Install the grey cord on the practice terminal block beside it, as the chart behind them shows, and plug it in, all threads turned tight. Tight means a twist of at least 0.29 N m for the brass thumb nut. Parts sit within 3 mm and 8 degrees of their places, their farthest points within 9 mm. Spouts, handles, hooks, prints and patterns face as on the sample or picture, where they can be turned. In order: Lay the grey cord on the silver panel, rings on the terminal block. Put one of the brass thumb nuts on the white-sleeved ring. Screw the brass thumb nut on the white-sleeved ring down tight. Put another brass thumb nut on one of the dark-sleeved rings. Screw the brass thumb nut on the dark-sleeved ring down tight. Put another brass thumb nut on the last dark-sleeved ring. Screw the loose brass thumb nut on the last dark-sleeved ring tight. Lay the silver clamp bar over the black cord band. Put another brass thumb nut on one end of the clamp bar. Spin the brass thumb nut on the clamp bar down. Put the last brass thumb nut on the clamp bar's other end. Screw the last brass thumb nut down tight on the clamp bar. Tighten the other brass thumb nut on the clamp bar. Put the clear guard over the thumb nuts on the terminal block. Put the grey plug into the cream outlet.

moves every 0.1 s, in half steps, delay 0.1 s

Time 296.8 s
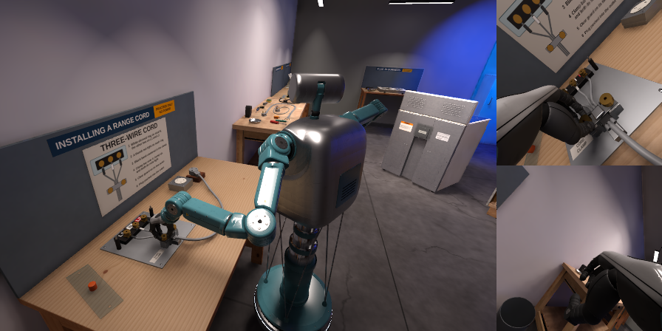C527 R610649637456577547460437567018t517523606i517570608m506544575e678572576 L424667424500600500591500459011t526466623i523435625m504444623e514621388

L500498506502534499500t489466483i497523491m501509495
L500498508499522498500
L502498508499510498500t488467482i498524490m501508495
hold
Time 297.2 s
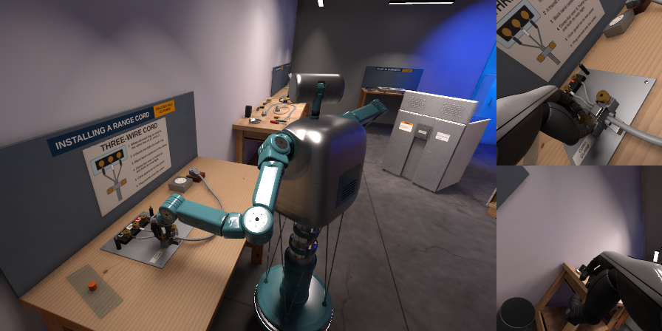C527 R610649637456577547460437566018t517523606i517570608m506544575e678572576 L424667423500600500583500444011t523466623i522434626m505445623e511618387

Lt487466482m500507496
Lt492473488i499518494m500505497
Lt496491497i499506498m500502499
Lt501500500i499500500m501500500
L503498510500500500500t501501500i499499500m500499500
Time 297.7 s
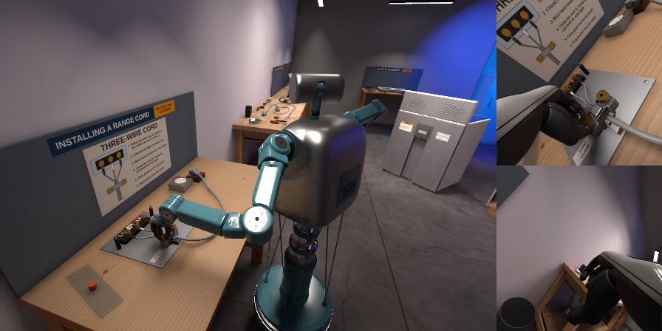C527 R610649637456577547460437567018t517523606i517570608m506544575e678572576 L424666423499600500583500444012t522466623i523434625m505445623e511618387

Lt500501500i500498500m500498500
L505498509501502498500t499501500i500497500m500497500
L504498505501504498500t498505500i500495500m500492500
L504494505t495510500i501493500m501485501
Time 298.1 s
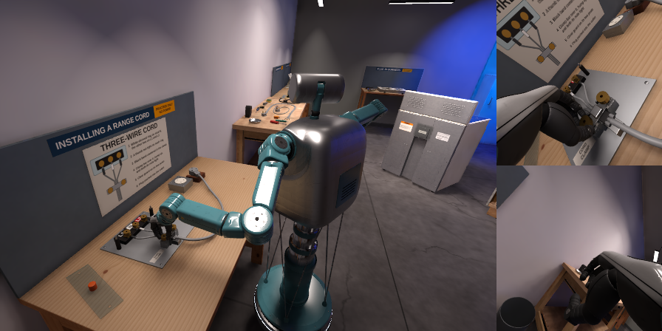C527 R610649637456577547460437567018t517523606i517570608m506544575e678572576 L424666424499600500582500443018t523470624i522431625m505443623e511618387

L503490503t494509500i501496500m501483501
L499484498t495505500i501500500m501489501
L496478495498500501500t497501500i501502500m500498501e496500501
L487474483494496502500i501502500m500502501e491506505
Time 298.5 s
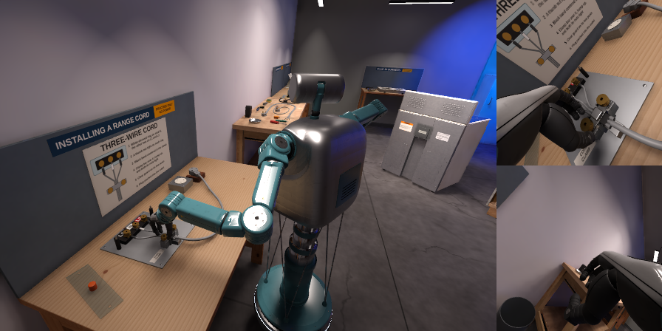C527 R610649637456577547460437567018t517523606i517570608m506544575e678572576 L424664425500600500582500442038t517479624i523426625m506426625e511618387

L473472470489492505500t499501500i501500500m500501500e485502504
L455476453483490507500i500499500
L440482438478488511500
L434490430476486511500
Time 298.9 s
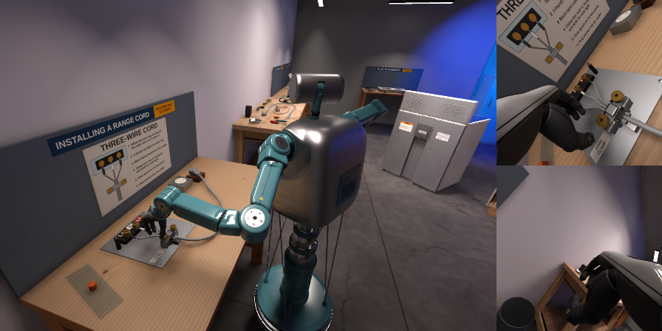C527 R610649637456577547460437567018t517523606i517570608m506544575e678572576 L418658418497600493584499446037t516479624i524427625m506427625e508617388

L431496426474484512500
L426500424473484514500
L426502424473484514500
L428504425472484512500e449474513
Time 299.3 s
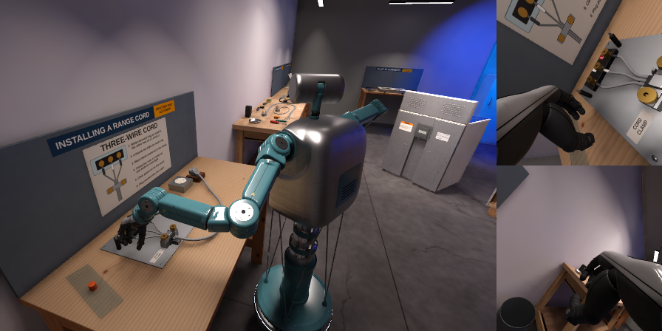C527 R610649637456577547460437567018t517523606i517570608m506544575e678572576 L403657402490596475590498456038t515480624i524427625m506427625e499614389

L431506426474484512500
L437516435478486511500
L447526447482490509500
L459536460486494508500
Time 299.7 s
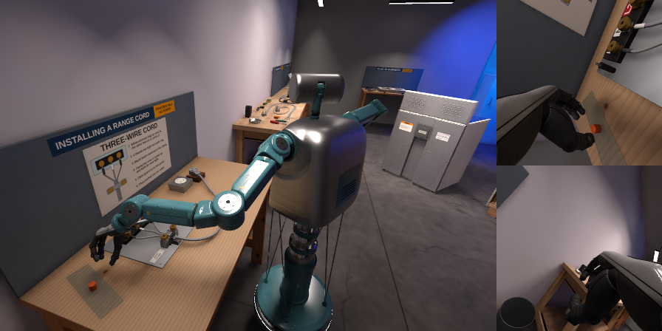C527 R610649637456577547460437567018t517523606i517570608m506544575e678572576 L389658387487589457594498467038t515480624i524427625m506427625e488609393

L470542469491496505500
L479540477495498504500
L485532484497498503500
L493520492
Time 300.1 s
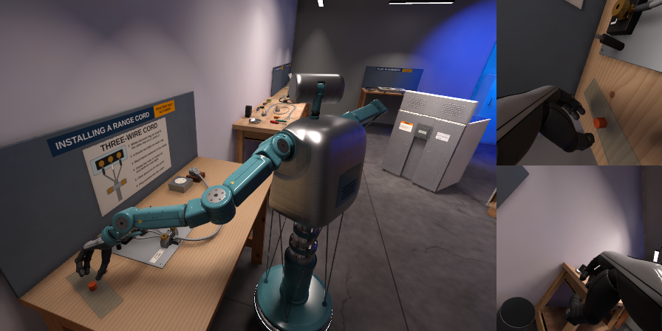C527 R610649637456577547460437567018t517523606i517570608m506544575e678572576 L381666379485585450595500470038t515480624i524427625m506427625e481608398

hold
hold
hold
L498506501
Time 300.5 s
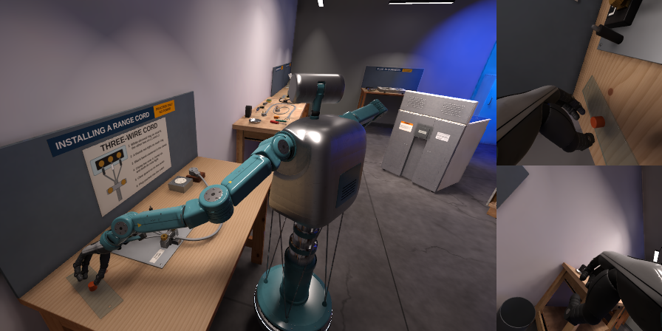C527 R610649637456577547460437567018t517523606i517570608m506544575e678572576 L380668378485585450596500471038t515480624i524427625m506427625e480609400

L499512502
L499518502
L501522502
L499522502
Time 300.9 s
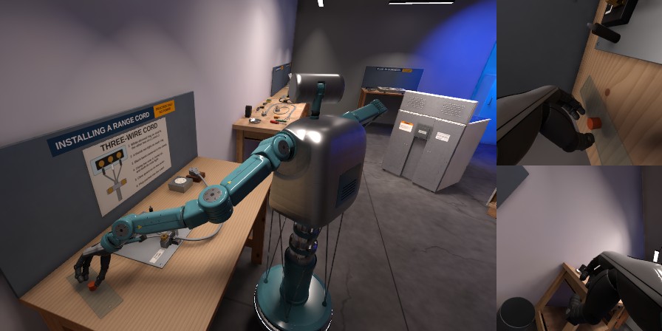C527 R610649637456577547460437567018t517523606i517570608m506544575e678572576 L380671378485585450596500471038t515480624i524427625m506427625e479610401

L499520502
L501518502
L502514499
L500508500
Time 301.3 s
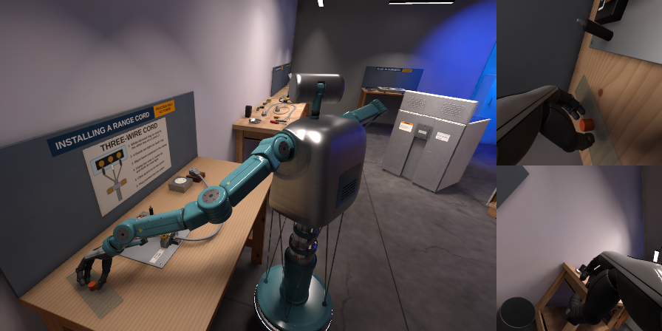C527 R610649637456577547460437567018t517523606i517570608m506544575e678572576 L380675379485585450596500471038t515480624i524427625m506427625e478612402

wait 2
Lt500498500i500502500m500502500
Lt500496500i500505500m500504500
hold
Lt500496500i500505500m500504500
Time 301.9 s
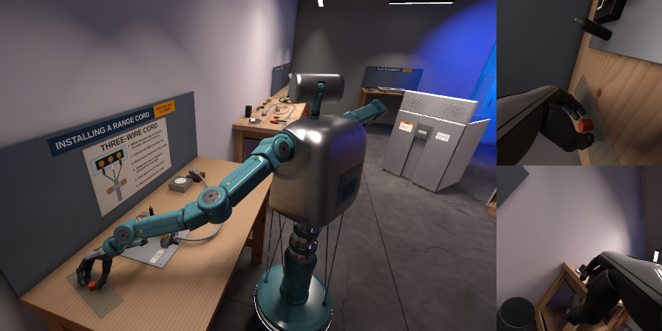C527 R610649637456577547460437567018t517523606i517570608m506544575e678572576 L380676379484585450596500471034t516478624i523429625m506428625e478612403

Li501505500m500504500
Lt499497500i501505500m500504500
Lt499497500i500505500m500504500
Lt500497500i500505500m500504500
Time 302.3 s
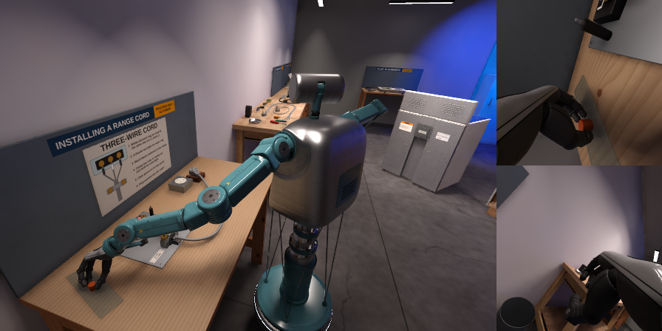C527 R610649637456577547460437567018t517523606i517570608m506544575e678572576 L380676379484585450596500471025t515474624i524435626m506433625e478612403

Lt500497501i500506500m500504501
Lt500501500i500506499m500504500
Li500506500m500505500
Li500501500m500505500
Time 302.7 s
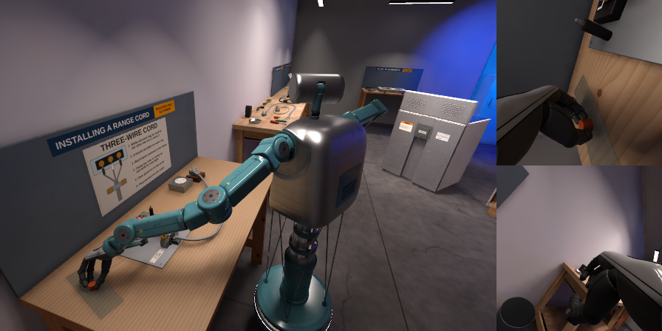C527 R610649637456577547460437567018t517523606i517570608m506544575e678572576 L380676379484585450596500471018t515472625i524440626m506438625e478612403

Lm500505500
Lm500505500
Lt501490498i499505498m500503498
Lt502481495i499509497m500506496
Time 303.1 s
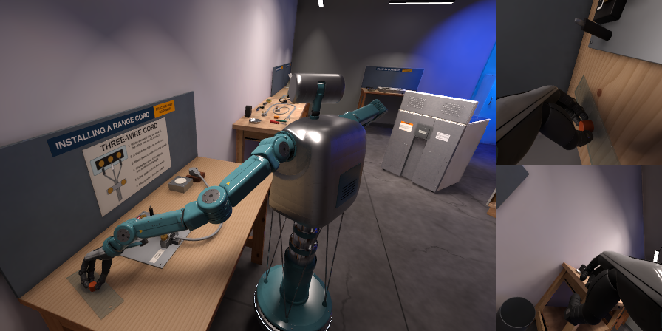C527 R610649637456577547460437567018t517523606i517570608m506544575e678572576 L380676379484585450596500471018t515475624i524442625m506443626e478612403

Lt503474492i498512496m499509494
Lt502476492
Li498512496m499510495
hold
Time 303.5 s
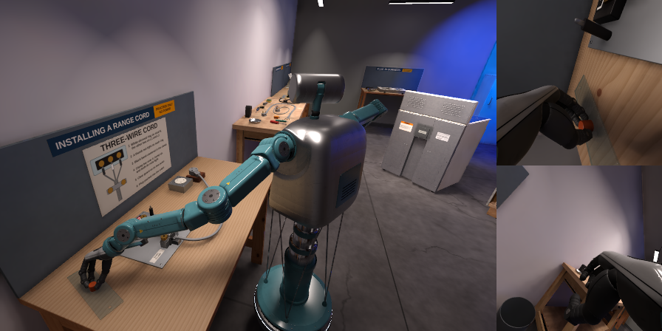C527 R610649637456577547460437567018t517523606i517570608m506544575e678572576 L380676379484585450596500471014t515472624i524444625m506443625e478612403

hold
L500490500500502500500
L501476504500506500500
L502452514498514501500
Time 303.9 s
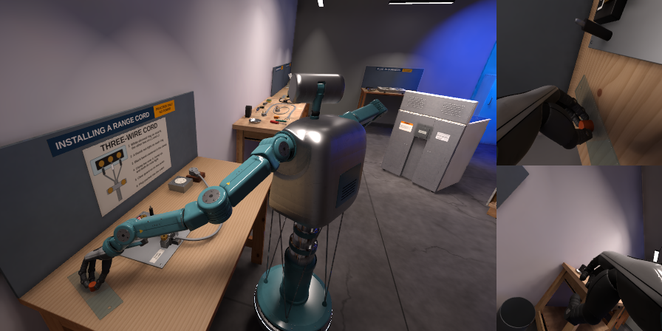C527 R610649637456577547460437567018t517523606i517570608m506544575e678572576 L380675379484585450596500471014t515472624i525444625m506443625e478612402

L505436526500524500500t502484496i497509497m500507497
L508424543499536498500t502483495m500508496
L510424557500546500500t502480494i497510496m500509496
L513436573500554500500t502477493i497511495m499510495
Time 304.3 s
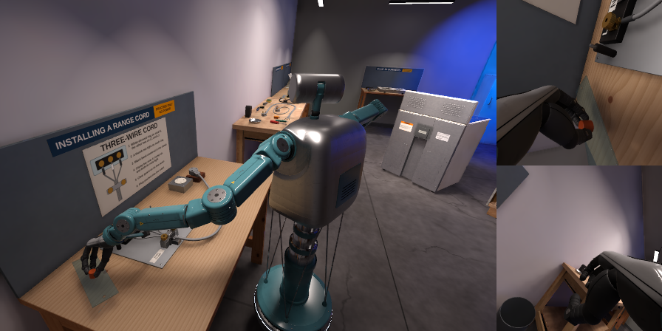C527 R610649637456577547460437567018t517523606i517570608m506544575e678572576 L381663384476585453589500455014t515472624i524444626m506443625e483607396

L515456587500558500500t503477492i497512495
L516476599500558500500
L517492608500558500500
L516498612500558500500e492502507
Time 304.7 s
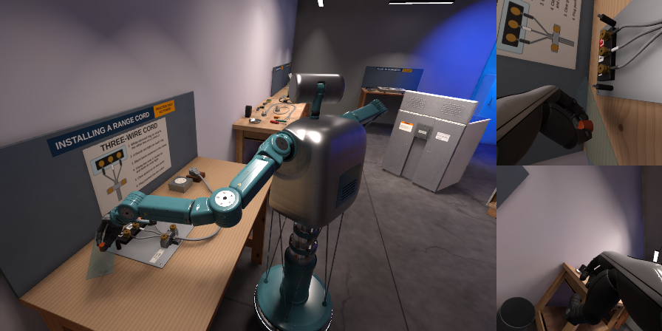C527 R610649637456577547460437567018t517523606i517570608m506544575e678572576 L384653402459585466564500423014t515472624i523444626m505443625e488607393

L516502614502558499500
L515504610502554499500
L514504604502550499500
L511508588500542500500
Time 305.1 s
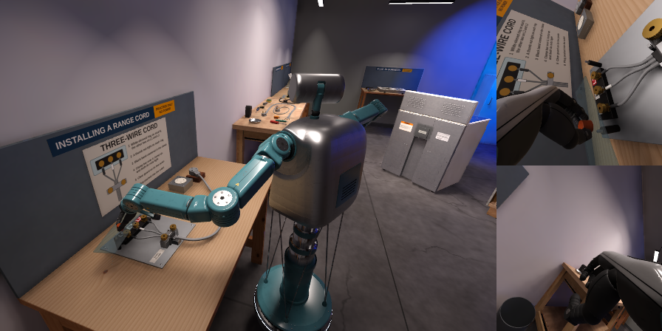C527 R610649637456577547460437567018t517523606i517570608m506544575e678572576 L387653426449585485528500404014t515472624i523443626m505443625e485608395

L509512572500532500500
L506516550502520499500
L505514532501510498500
L502510514t502480494i498511496m500509496e494492502
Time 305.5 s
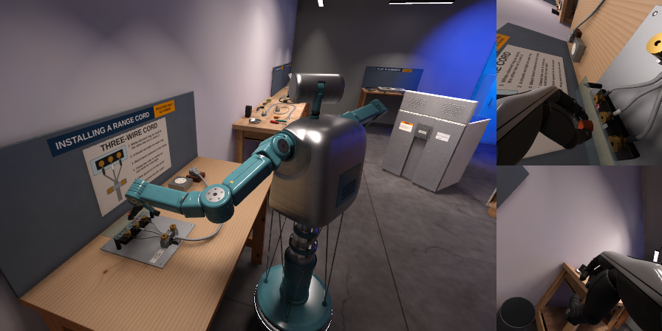C527 R610649637456577547460437567018t517523606i517570608m506544575e678572576 L389655442446584497505500400013t515472624i523443626m505443625e480608399

L501502504500502500500t502479493i498512495m500510495
Lt502477493i498513495
hold
L500500500
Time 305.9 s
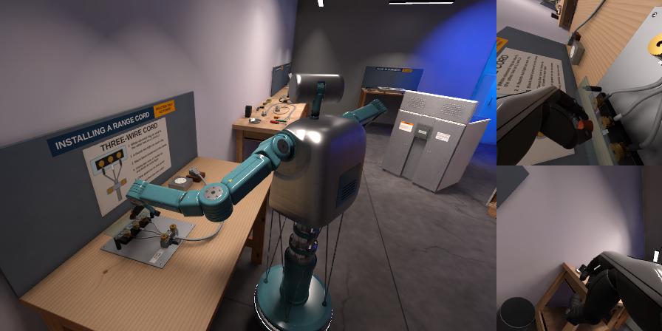C527 R610649637456577547460437567018t517523606i517570608m506544575e678572576 L389656444447585499502500400014t515472624i524444626m506443625e480607399

L501500502501500498500
L499500502503500497500
L499500502503500495500
L498500501502500493500
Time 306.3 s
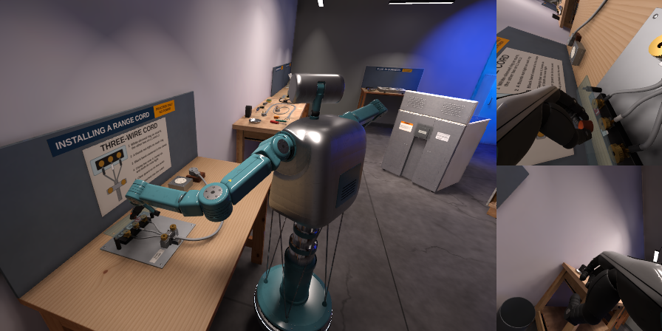C527 R610649637456577547460437567018t517523606i517570608m506544575e678572576 L389656445448585500502501400013t514472624i524444625m506443625e479607399

L500500500504500493500
hold
hold
hold
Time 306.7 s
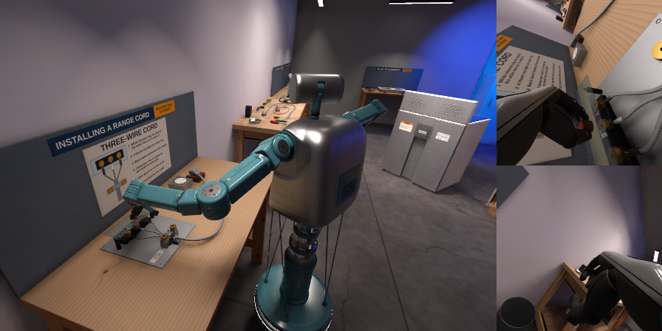C527 R610649637456577547460437567018t517523606i517570608m506544575e678572576 L389657445452588501502503400013t514472624i524444625m506443625e478606400

L501500502t504477492
L499502502502496499500
L498504501502494499500
L500506500500494500500
L502510499
